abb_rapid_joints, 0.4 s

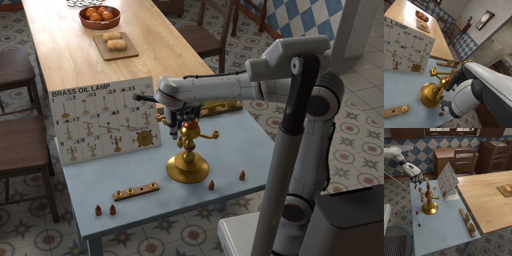R joints -51 -4 115 -67 82 73, 456 260 1043, 4 -4 -100, 86 -50 6, 18, tips 21 39 177, 22 92 178, 9 63 94, -14 59 84, -31 57 76. Torso joints 462. Camera -686 578 1975, 75 -24 -62, -27 -96 5
MoveAbsJ [-50.8,-4.0,115.2,-66.6,81.7,73.4], vmax, fine, tool0;
g_MoveTo 17.6;
Set_thumb [21.3,38.8,176.6];
Set_index [22.1,92.3,177.9];
Set_middle [9.4,63.0,93.9];
Set_ring [-14.2,59.3,83.9];
Set_little [-31.3,57.1,75.9];
Set_torso [462.1];

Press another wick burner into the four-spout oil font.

MoveAbsJ [-58.4,7.7,109.2,-67.8,88.5,75.4], vmax, fine, tool0;
g_MoveTo 21.0;
Set_thumb [21.4,36.1,176.7];
Set_index [21.3,95.9,177.9];
Set_middle [8.4,62.7,101.5];
Set_ring [-14.1,58.2,91.7];
Set_little [-30.6,56.3,81.6];
